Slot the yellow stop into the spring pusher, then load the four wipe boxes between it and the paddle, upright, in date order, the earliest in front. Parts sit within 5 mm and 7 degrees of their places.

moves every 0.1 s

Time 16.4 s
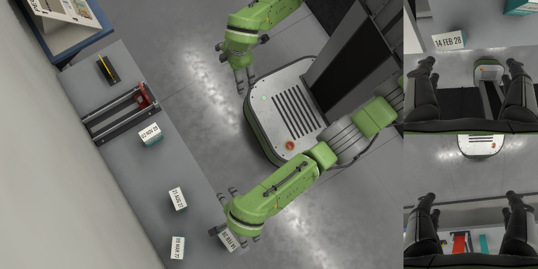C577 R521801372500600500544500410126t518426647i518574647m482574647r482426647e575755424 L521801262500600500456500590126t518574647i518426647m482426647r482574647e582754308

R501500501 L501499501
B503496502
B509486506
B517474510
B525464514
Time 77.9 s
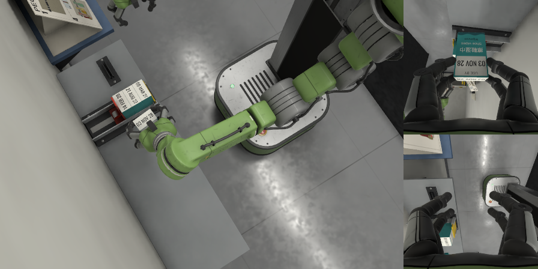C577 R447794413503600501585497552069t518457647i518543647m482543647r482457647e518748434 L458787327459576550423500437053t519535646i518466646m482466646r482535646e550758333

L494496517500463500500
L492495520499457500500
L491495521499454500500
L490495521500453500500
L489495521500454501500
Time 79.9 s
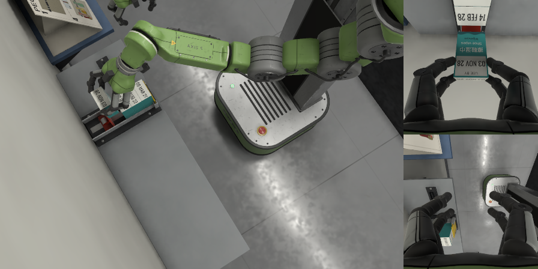C577 R447794413502600501585497552069t518457647i518543647m482543647r482457647e517748434 L429784342446577466552499414052t519535646i518466646m482466646r482535646e538754359

L501512500
L501524500
L502532499
L503534499
L503532500
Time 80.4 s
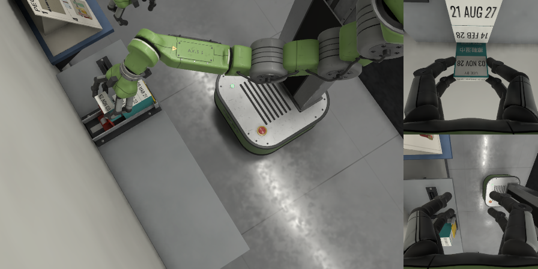C577 R447794413502600501585497552069t518457647i518543647m482543647r482457647e517748434 L429797342446577466552499415052t519535646i518466646m482466646r482535646e540758359

L503527501
L503523501
L504519501
L504516501
L502511501
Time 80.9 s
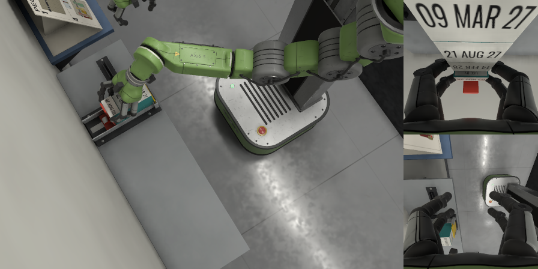C577 R447794413502600501585497552069t518457647i518543647m482543647r482457647e517748434 L430810343445576466552499415052t519535646i518466646m482466646r482535646e542761359

L502508500
L502504500
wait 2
Lt500489498i500516497m500516497r500483497
L501500500t501500500i500501500m500501500r500499500
L501499500t500501500i500499500m500499500r500501500
L502498500t500501500i500499500m500499500r500501500
L503494500t500501500i500499500m500499500r500501500
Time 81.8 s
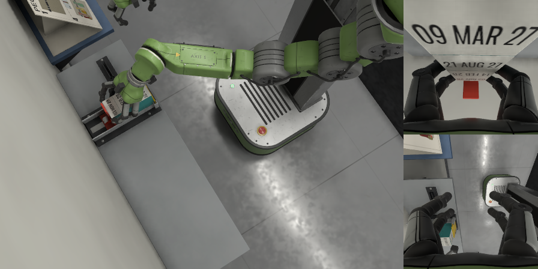C577 R447794413502600501585497552069t518457647i518543647m482543647r482457647e517748434 L431811343445577466552499414058t519537646i518464646m482464646r482537646e542762359

L505488502t500502500i500498500m500498500r500502500
L510479505t500508500i500492500m500492500r500508500
L516473508i500492500m500492500
L525471513t500505500i500494500r500505500
L533472516i500498500m500498500
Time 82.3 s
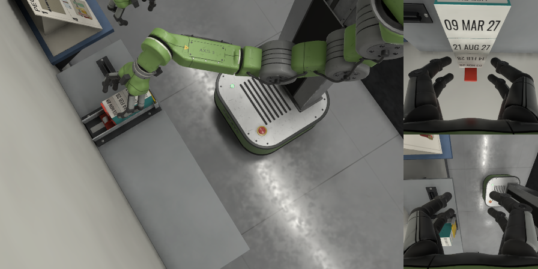C577 R447794413503600501585497552069t518457647i518543647m482543647r482457647e518748434 L437800347445576467552500414073t519545646i518456646m482456646r482544646e548763360

L540475520e529508505
L544477521e530509504
L543479521
L538481519
L528486513
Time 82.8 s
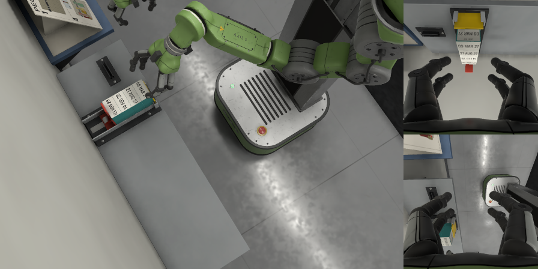C577 R447794413503600501585497552069t518457647i518543647m482543647r482457647e517748434 L459788358444576467551500414073t519545646i518456646m482456646r482545646e565766362

L519491508
L510496504
hold
L501499500
L501499500
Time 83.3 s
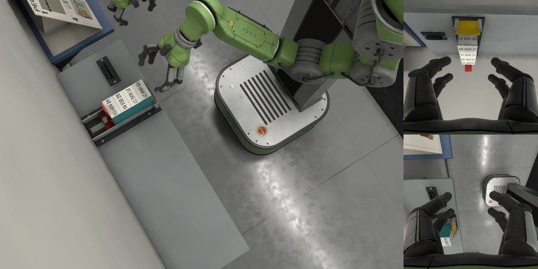C577 R447794413503600501585497552069t518457647i518543647m482543647r482457647e517749434 L464786360445577466552499414073t519545646i518456646m482456646r482545646e567766362

hold
hold
hold
L502499499
hold
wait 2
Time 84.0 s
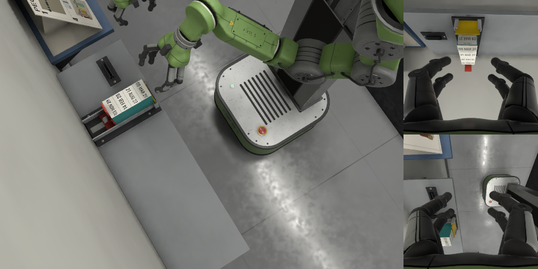C577 R447794413503600501585497552069t518457647i518543647m482543647r482457647e517749434 L464786360445577466552499414073t519545646i518456646m482456646r482545646e568766362

hold
hold
hold
hold
hold
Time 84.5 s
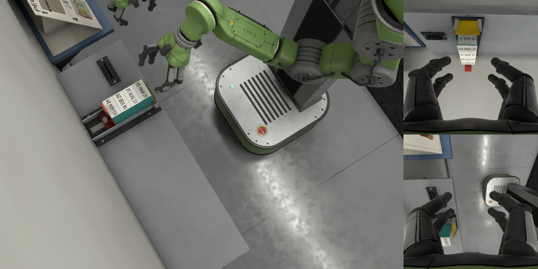C577 R447794413502600501585497552069t518457647i518543647m482543647r482457647e517749434 L464786360445577466552499414073t519545646i518456646m482456646r482545646e568766362

done
